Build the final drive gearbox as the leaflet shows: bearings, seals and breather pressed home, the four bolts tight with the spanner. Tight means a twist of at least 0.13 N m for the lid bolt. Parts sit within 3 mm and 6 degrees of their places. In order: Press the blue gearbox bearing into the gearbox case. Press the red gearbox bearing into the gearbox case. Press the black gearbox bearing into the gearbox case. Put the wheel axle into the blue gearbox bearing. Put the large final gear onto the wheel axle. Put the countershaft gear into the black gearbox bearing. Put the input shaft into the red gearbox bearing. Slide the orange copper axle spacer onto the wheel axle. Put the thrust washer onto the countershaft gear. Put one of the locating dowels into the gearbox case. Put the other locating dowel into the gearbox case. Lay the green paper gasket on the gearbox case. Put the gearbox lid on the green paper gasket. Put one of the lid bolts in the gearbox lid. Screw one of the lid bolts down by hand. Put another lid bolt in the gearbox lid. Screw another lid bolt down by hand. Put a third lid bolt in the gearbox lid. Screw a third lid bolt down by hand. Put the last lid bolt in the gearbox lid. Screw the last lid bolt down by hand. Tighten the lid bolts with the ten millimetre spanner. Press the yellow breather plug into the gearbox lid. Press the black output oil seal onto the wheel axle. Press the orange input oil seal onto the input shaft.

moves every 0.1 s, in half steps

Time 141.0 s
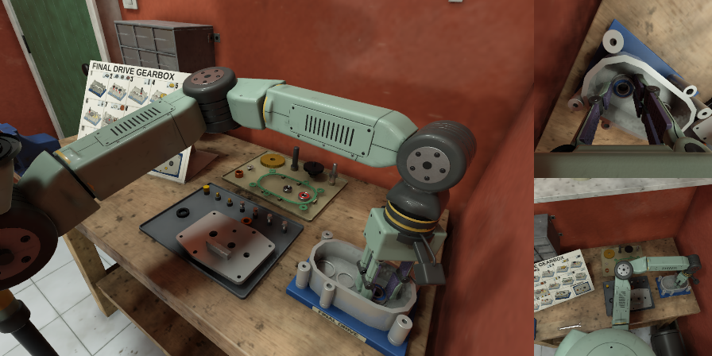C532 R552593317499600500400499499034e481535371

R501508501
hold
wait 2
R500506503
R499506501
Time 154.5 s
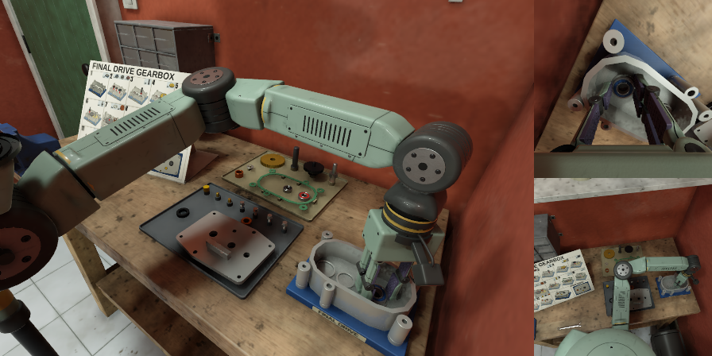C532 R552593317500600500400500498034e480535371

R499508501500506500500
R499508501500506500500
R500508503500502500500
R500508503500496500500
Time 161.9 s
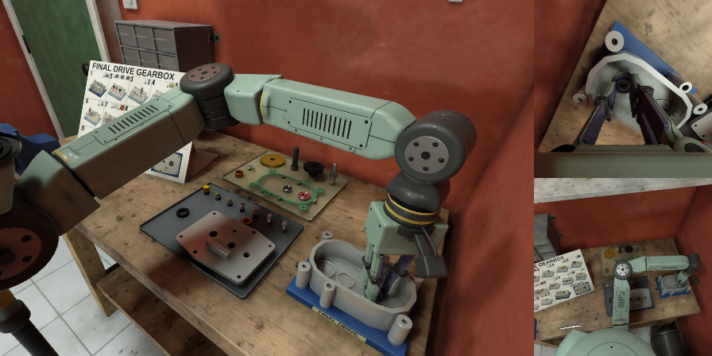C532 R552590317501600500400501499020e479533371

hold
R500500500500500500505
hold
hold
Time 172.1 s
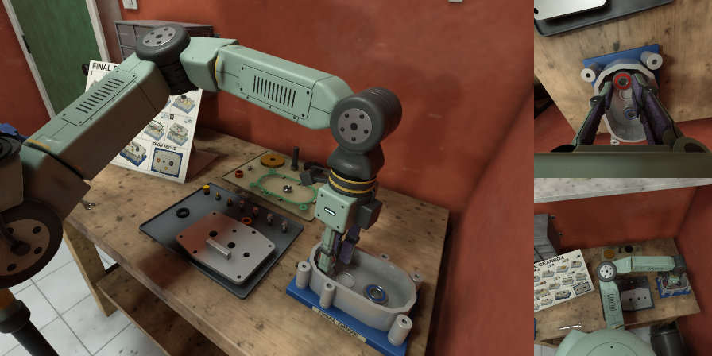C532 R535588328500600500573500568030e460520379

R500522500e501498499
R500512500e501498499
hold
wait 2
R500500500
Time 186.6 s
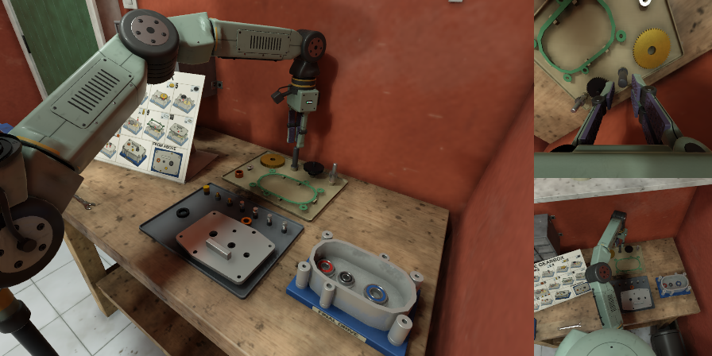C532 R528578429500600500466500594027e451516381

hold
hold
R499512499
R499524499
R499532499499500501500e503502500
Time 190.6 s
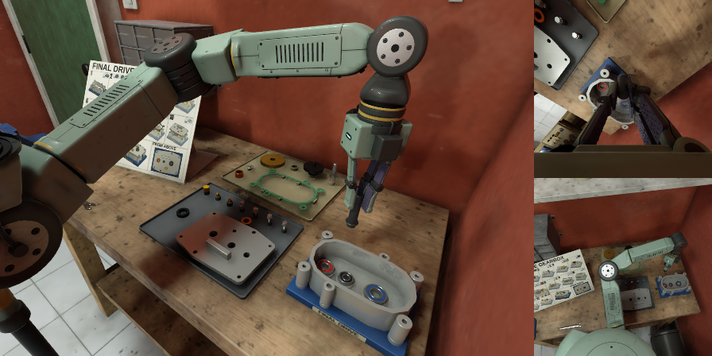C532 R546567341500600500600500509015e464523379

R522486390500564500500
R520492400499558499500
R517500420499548499500
R514510437500538500500e539518474
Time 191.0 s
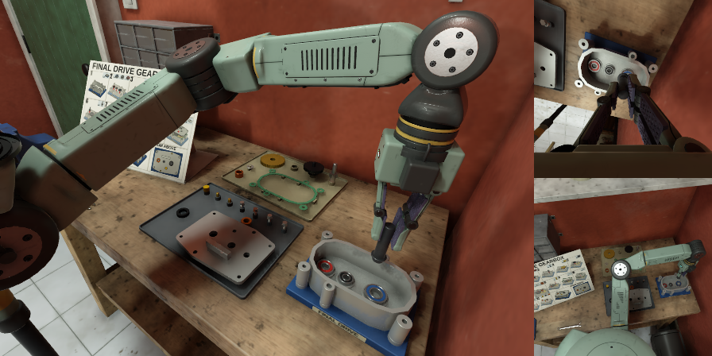C532 R551567321500600500595500468015e476524370

R509520463500522500500
R503524483499510499500
hold
R500504500
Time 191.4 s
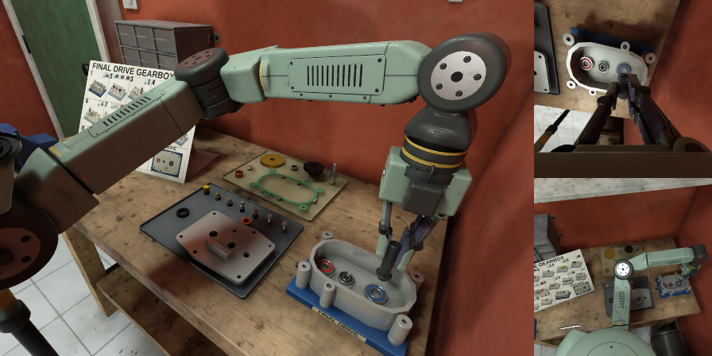C532 R552570317500600500592500461015e479527368

hold
hold
R500498500
hold
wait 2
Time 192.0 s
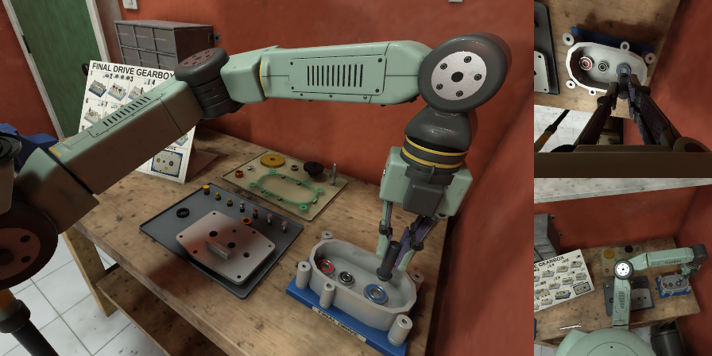C532 R552570317500600500592500461015e479527368

R500510500
R500522500501500501500
R499532501
R500534500
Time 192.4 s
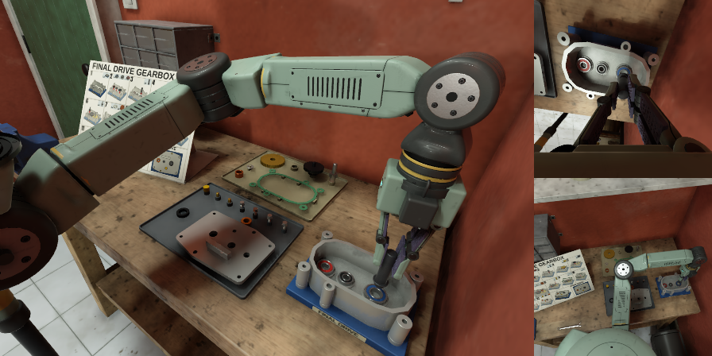C532 R552576317499600500592501461015e480529369

R500526500
R500518500
R500508500
hold
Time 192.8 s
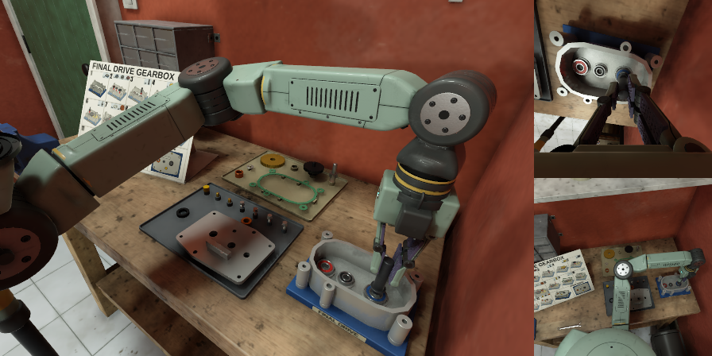C532 R552579317500600500592500461015e480531370

R499500499
hold
hold
R500500500
R500502500
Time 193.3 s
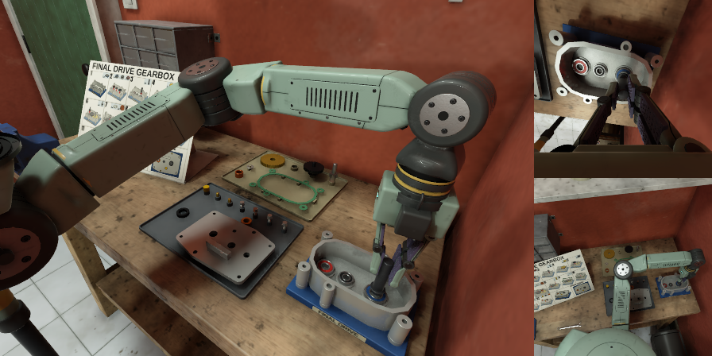C532 R552579317500600500592500461015e480531370

R500506500
R500508500
R500508500
R500508500
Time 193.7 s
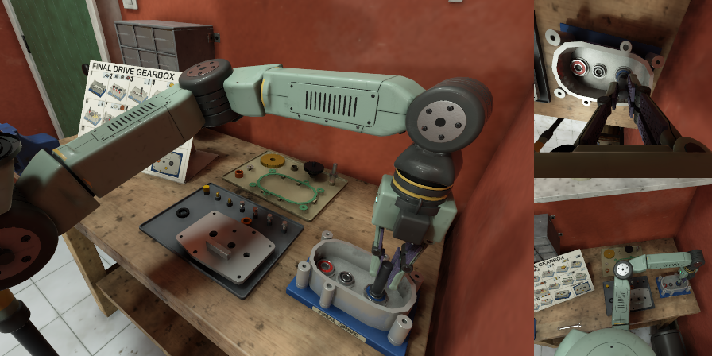C532 R552581317500600500592500461015e480531370

R500510500
R500508500
R500504500
hold
hold
R500500500
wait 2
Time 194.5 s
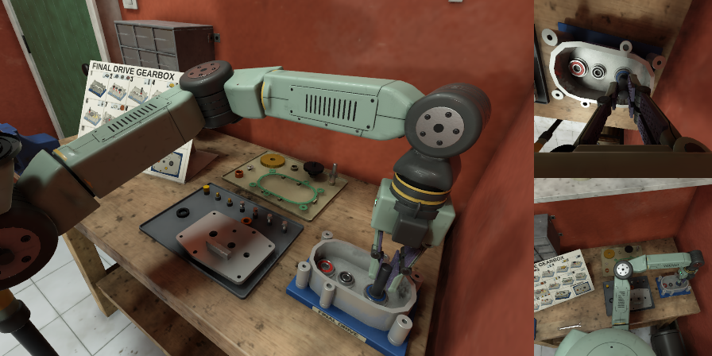C532 R552582317500600500592500461015e480532370

hold
R500500500500500500514
R500500500500500500509
hold
hold
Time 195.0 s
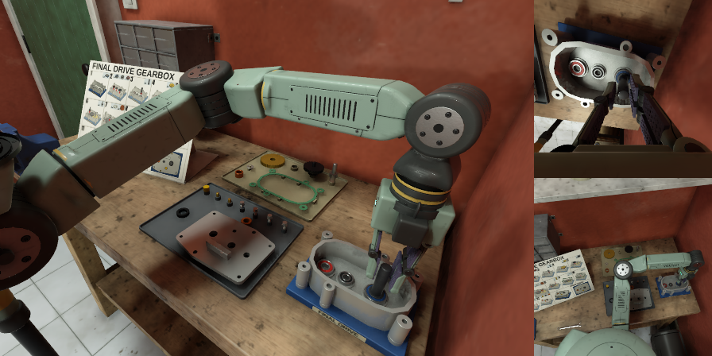C532 R552583317500600500592500461024e480532370

hold
hold
R500480500
R499458501
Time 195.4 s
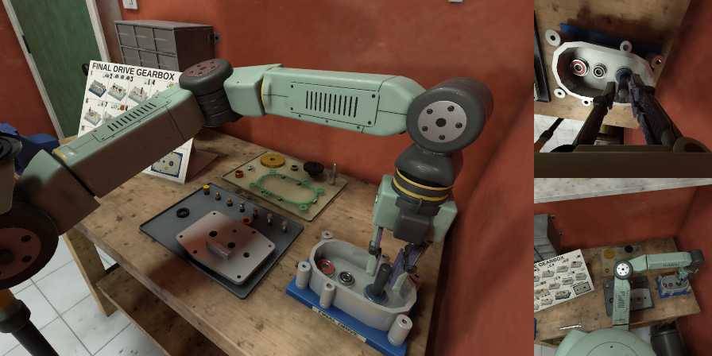C532 R552579317500600500592500461024e480531370

R499450504500498500500
R497458511499494501540
R491472534500482500540
R482490559500466500540
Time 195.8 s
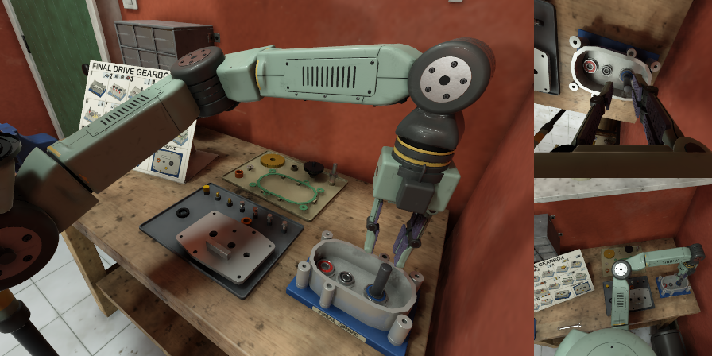C532 R550572322500600500596500471034e477527370

R473504584500452500540
R468514600500444500540
R465520608500440500537
R464522612500436500500
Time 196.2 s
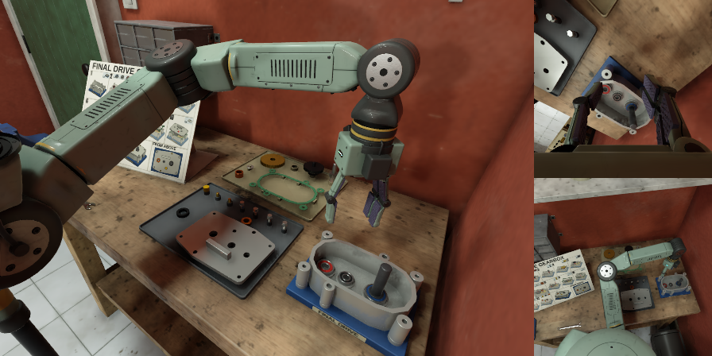C532 R543575345500600500599500514069e463526381

R465522608500436500500e433508540
R465522611499434501500
R467520610499436501500
R464518615501432501500
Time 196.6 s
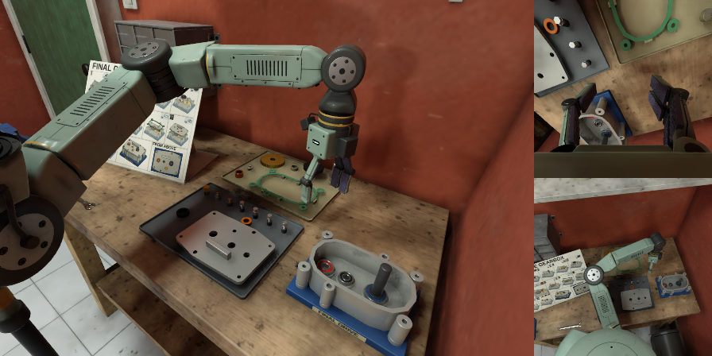C532 R535580369500600499580500560084e448527388

R462516614501430501500
R464516610500430500500
R465516611500430500500
R464516612501432501500
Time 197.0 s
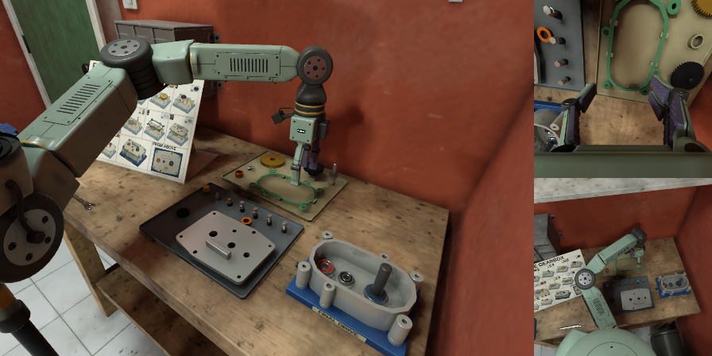C532 R526583394500600499538501593084e437527391

R462514614501434501500e470508509
R464512610500436500500e474502505
R465514603501440501500e490452481
R468512597501444501500e509418461
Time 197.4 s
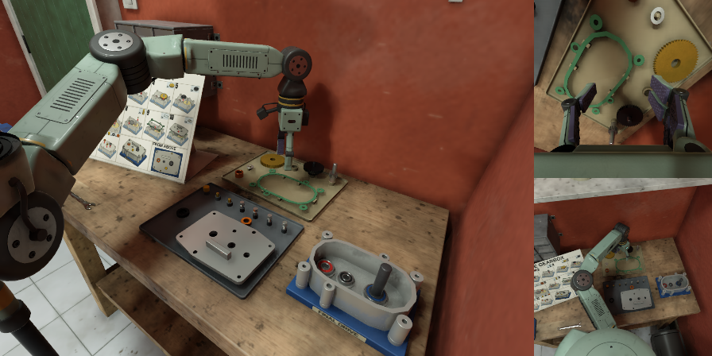C532 R518586417499600499491501600084e432524391

R471506594503452500500e518436464
R471510589503462497500e517470481
R476518576501470499500e519492490
R479520562503474500500e520502498
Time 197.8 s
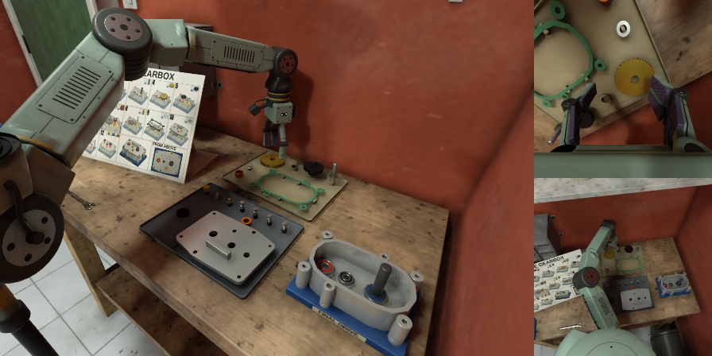C532 R512589435501600499463501593084e437516386

R488524539501484501500e513510502
R494524520e507510504
R499516504
hold
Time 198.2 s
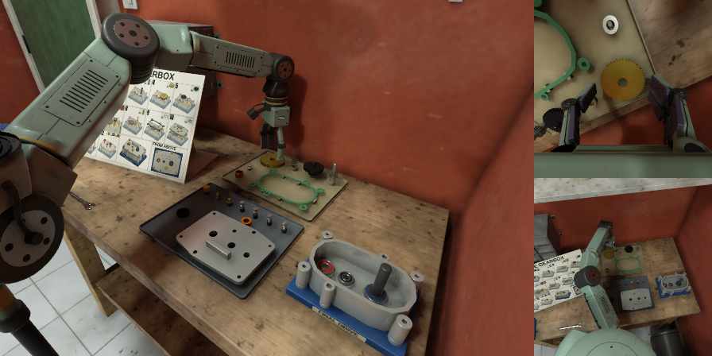C532 R511593439500600500459500591084e439518387

R500500500
hold
hold
hold
R499514499
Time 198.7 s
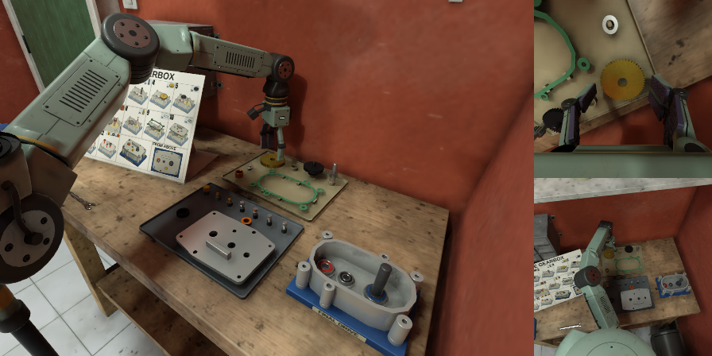C532 R511593439500600500459500591084e439518387

R499526499
R500528500e503504500
R500520500e504498496
R500510500
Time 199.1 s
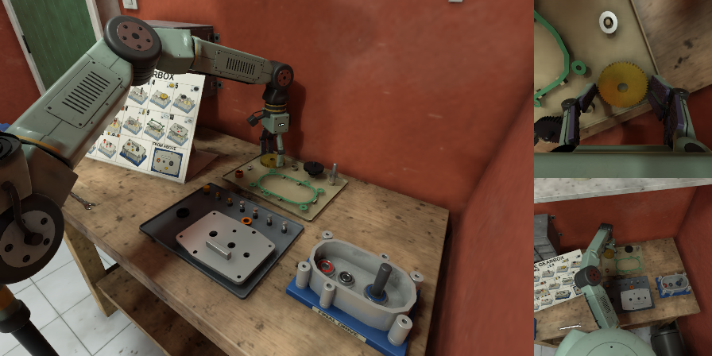C532 R511598439500600500459500591084e439518387

hold
hold
hold
R500500500501500499481
hold
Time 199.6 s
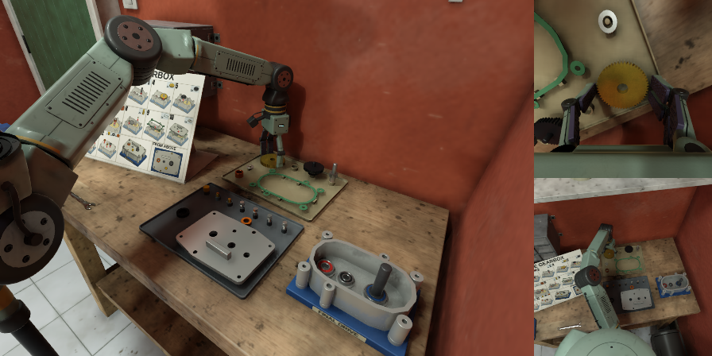C532 R511599439500600500459500591084e439518387

hold
hold
hold
hold
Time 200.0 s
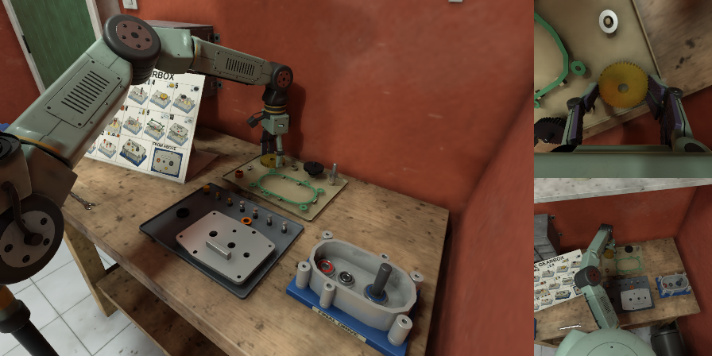C532 R511599439501600500459500591075e439518387

hold
hold
hold
hold
R499480501
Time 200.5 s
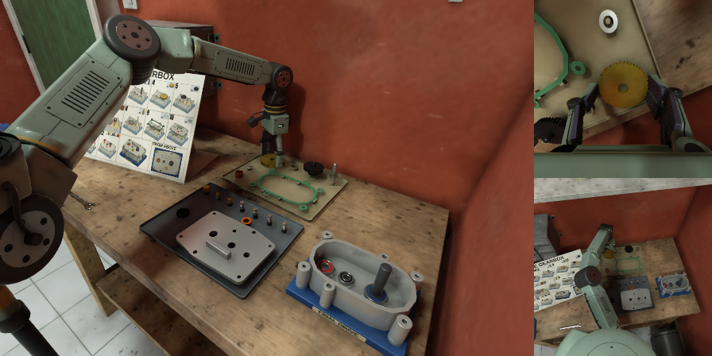C532 R511599439501600500459500591075e439518387

R501460499e496490496
R506452486500506500500e490492498
R511454468500516500500e484494501
R520464440500532500500e479496504
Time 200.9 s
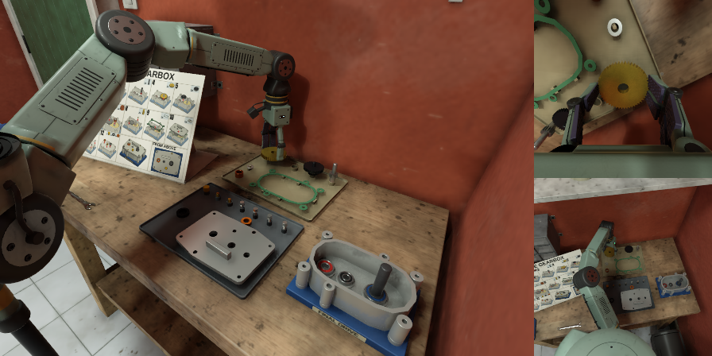C532 R512590436501600501464500593075e437516386

R530472413499544501500e477506508
R537478395499554501500e481522515
R538484386500560500500e488540522
R538486383500562500500e500546523
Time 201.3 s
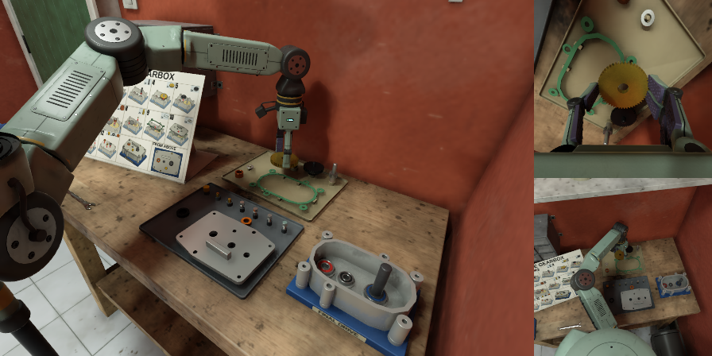C532 R519586414500600501502499600075e432520389

R538484383499562501500e514526509
R538484383497564500500e528506498
R536484385499566501500e534520501
R536482385500568500500e544524499
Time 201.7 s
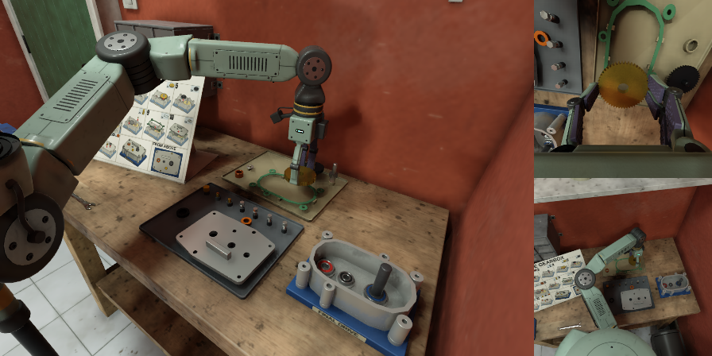C532 R528583389500600501549499587075e437525391

R536482382500570500500
R536480385499568501500
R536478385499568501500
R536478385499566499500
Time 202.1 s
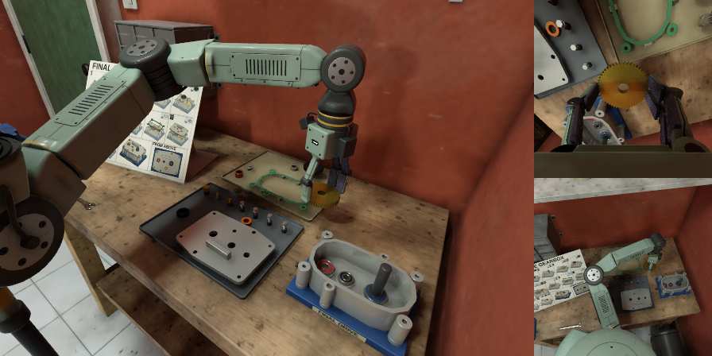C532 R536579363500600501587500550075e450526387

R536476388499564499500
R536472388500566500500
R536472388500564500500
R533476393500560500500
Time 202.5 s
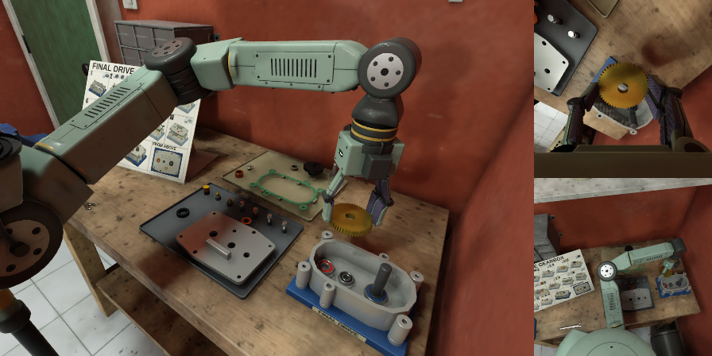C532 R544573338500600501600500502075e465525379

R533478402499556499500e566508456
R527488418499546499500
R522498434499536499500
R514508459500522500500
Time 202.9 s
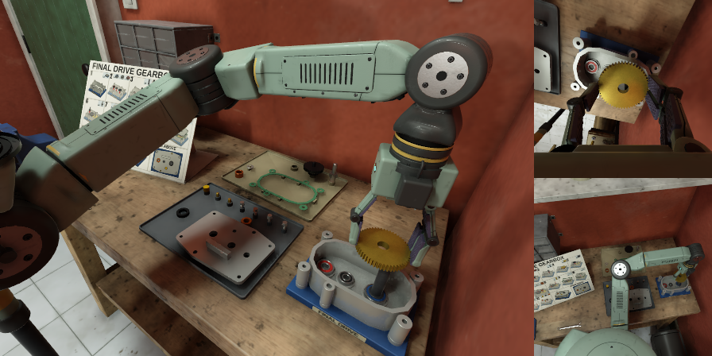C532 R551571320500600500594500466075e477526370

R506514480500512500500
R500510494
R499502499
R500498500
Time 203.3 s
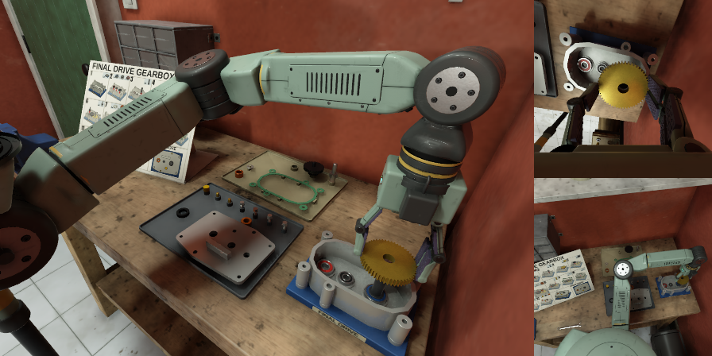C532 R551574317500600500592500461075e479528369

hold
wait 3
R500500500
R501502499
R501506499
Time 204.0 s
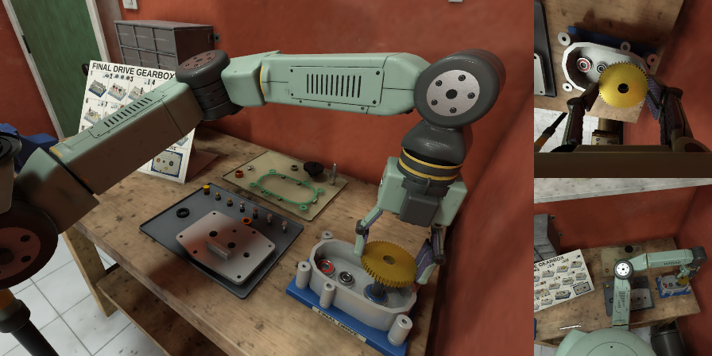C532 R552574317500600500592500461075e479528369

R500508500
R499508501
R499508501
R500508500
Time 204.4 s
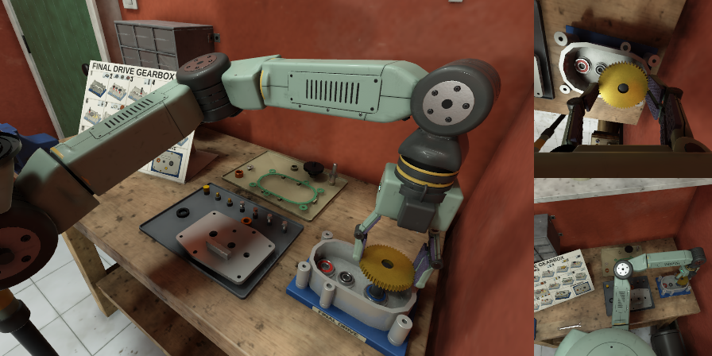C532 R552577317500600500592500461075e479529369

R499508499
R499508499
R500508500
R500508500
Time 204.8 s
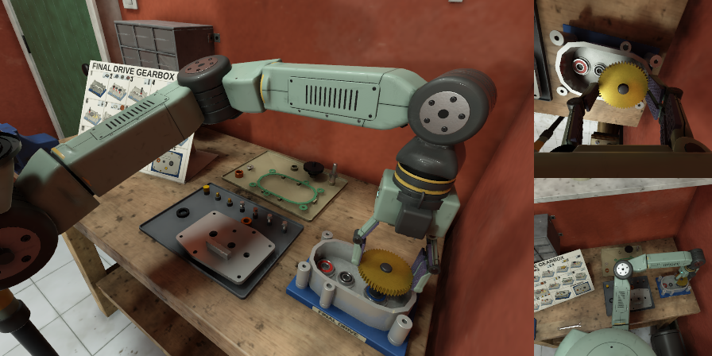C532 R552579317500600500592500461075e479530370

R500508500
R500508500
R500508500
R500508500
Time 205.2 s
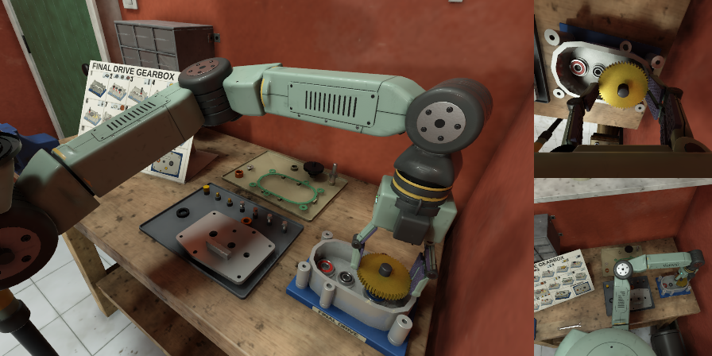C532 R552582317500600500592500461075e480531370

R500508500
R500508500
R500508500
R500508500
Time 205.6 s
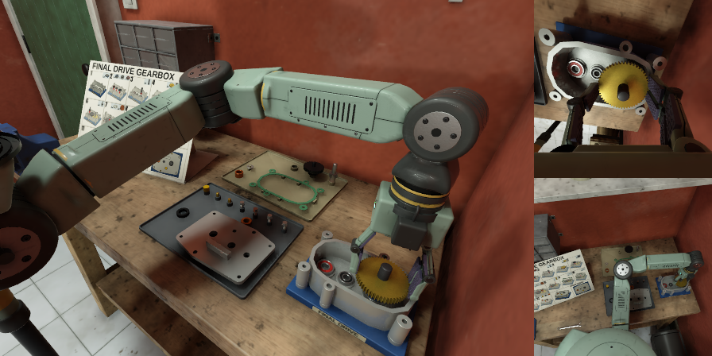C532 R552584317500600500592500461075e480532370

R500506500
hold
hold
hold
R499500501500500500514
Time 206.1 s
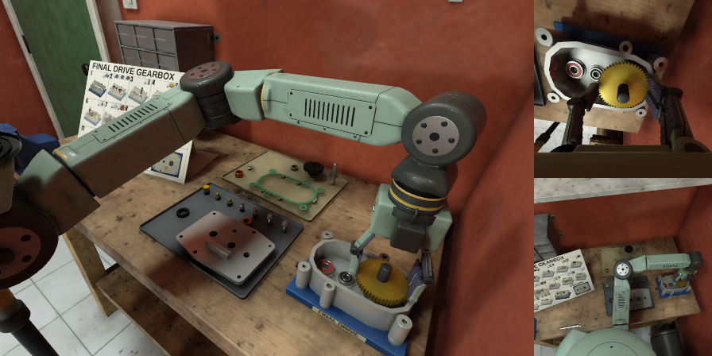C532 R552585317500600500592500461075e480532371

R499500501500500500508
hold
hold
hold
hold
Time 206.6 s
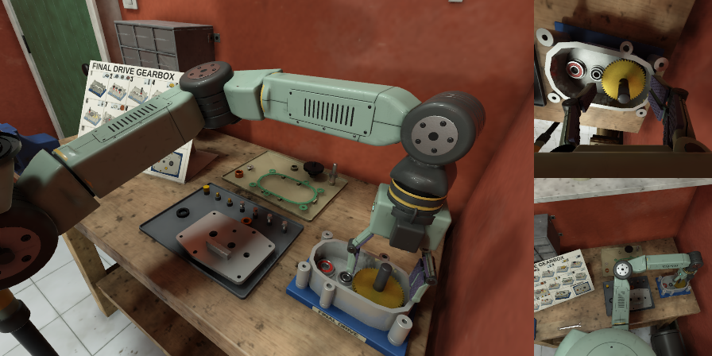C532 R552585317500600500592500461083e480532371

R500476500
R500452503500498500460
R497432520500492500460
R494426542500484500460
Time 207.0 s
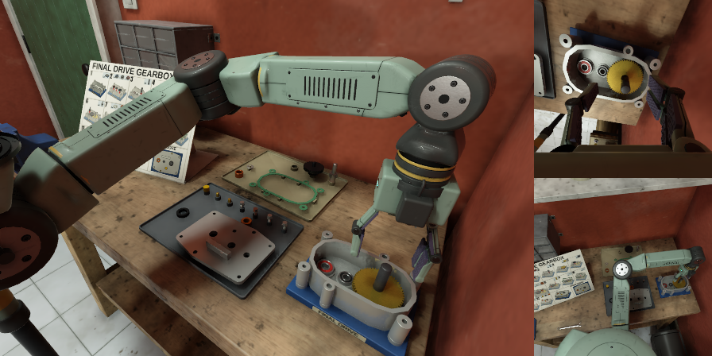C532 R551573320500600500594500465074e478528370

R490442573500472500460
R485474597499460501460
R484504610499456501460
R485518614500456500467e450512543
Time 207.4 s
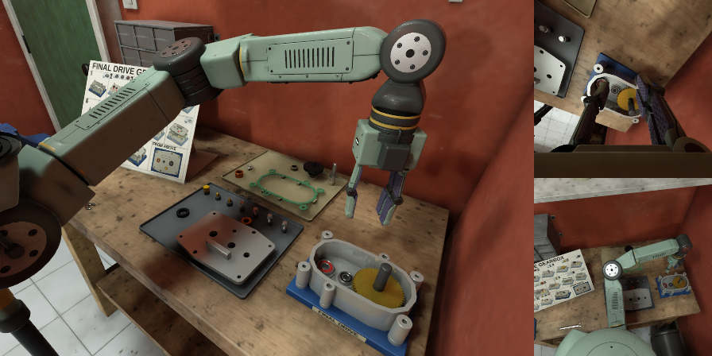C532 R548569342500600500600500494039e468524377

R484524616500456500500
R485524614501460501500
R486520616501464501500
R489516616500470500500
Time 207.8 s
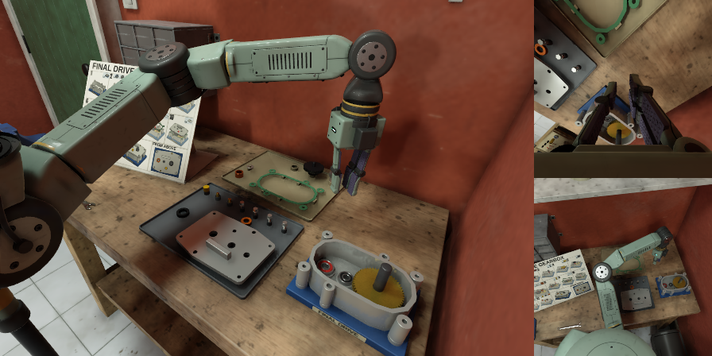C532 R544574367500600499597500524020e458527384

R489512616500478500500
R492508616500486500500
R493508617
R492508619503498500500
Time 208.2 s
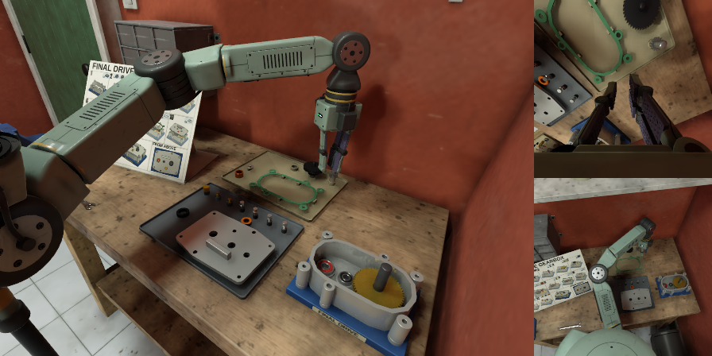C532 R542576393500600499595501532020e454530387

R491508617
R492510607
R495520593501502499500
R497530569
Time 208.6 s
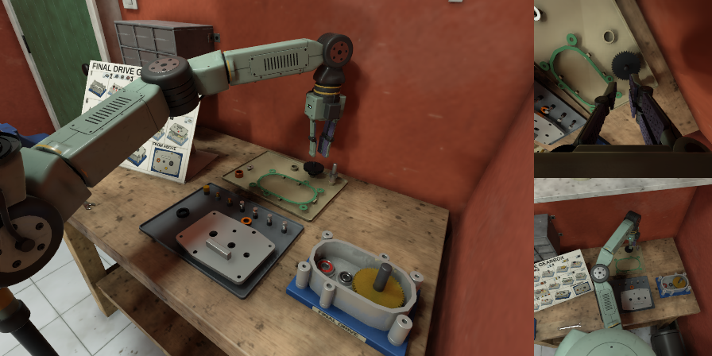C532 R540579415500600499595500532020e456534388

R501532541503502500500
R501528516
R503516503
hold
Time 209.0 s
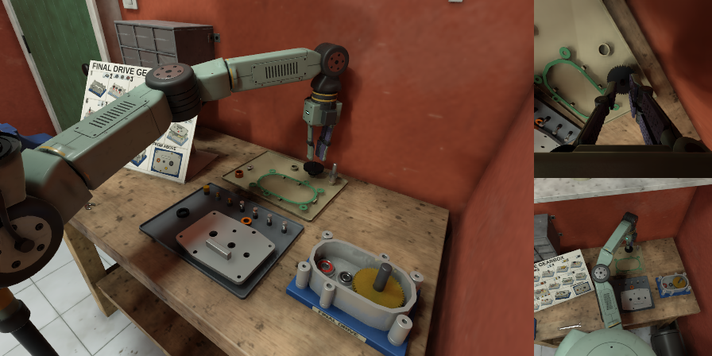C532 R540584419500600500595500532020e457537388

hold
hold
hold
R496514499
R494526497
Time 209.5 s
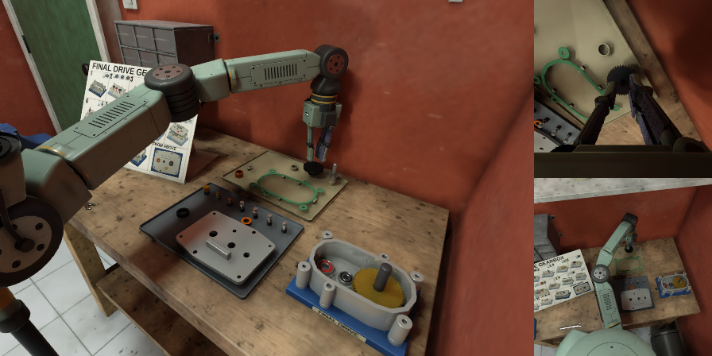C532 R540586419500600500595500532020e456537388

R496530499
R500522497
R500512500
hold
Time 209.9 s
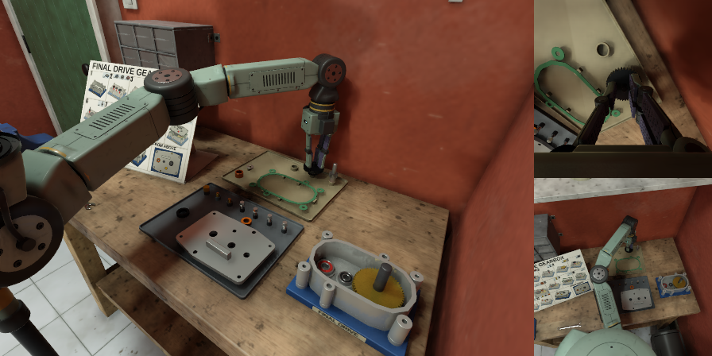C532 R540590419500600500595500532020e455539390

R500500500
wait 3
R500500500500500500480
hold
hold
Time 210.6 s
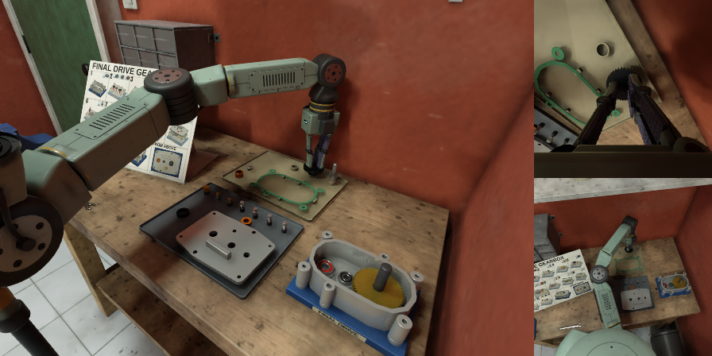C532 R540590419500600500595500532013e455539390

hold
hold
hold
hold
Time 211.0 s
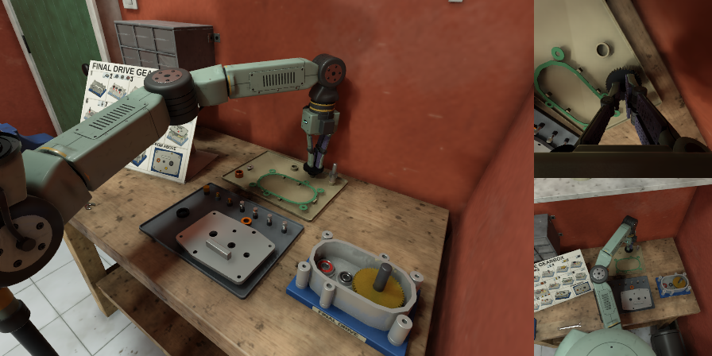C532 R540590419500600500595500532007e455539390

hold
R500478500
R501456496
R500450480501504499500
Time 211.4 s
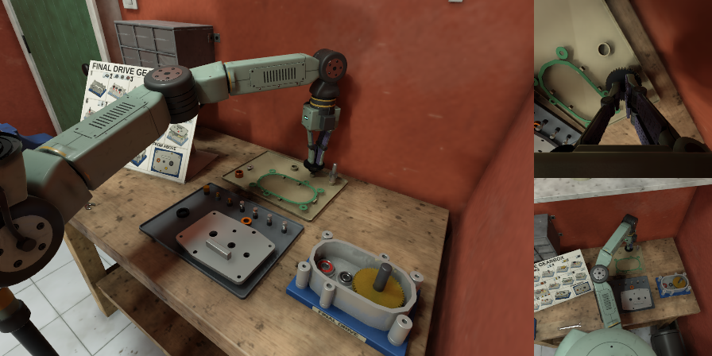C532 R540586418500600500595500532007e456537389

R499456459500510500500
R500468425500516500500
R502480395500522500500
R501488383500526500500e487494504
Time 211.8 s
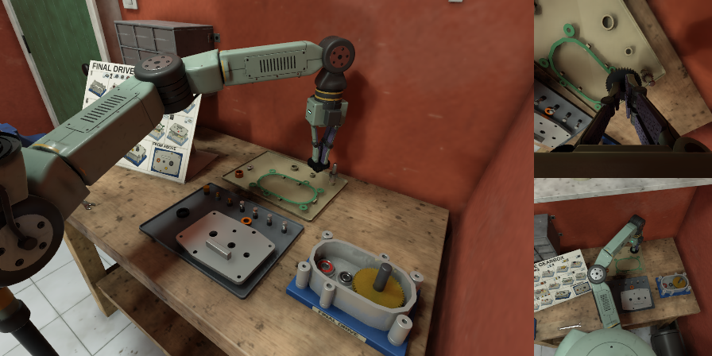C532 R540579403500600501598499521007e452532389

R501488377499528501500e497498500
R501488377497530500500e504492496
R501486374497530500500
R500482376499530501500
